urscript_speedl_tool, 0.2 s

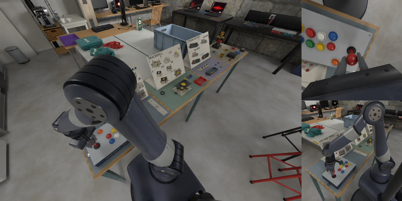R -318 593 201, 1 100 0, -24 0 -97, 33. Camera 711, 0 76 64, 100 0 0

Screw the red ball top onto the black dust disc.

speedl(in_tool([0.007, -0.005, 0.003, 0.00, 0.00, 0.00]), a=5)
rq_move(193)
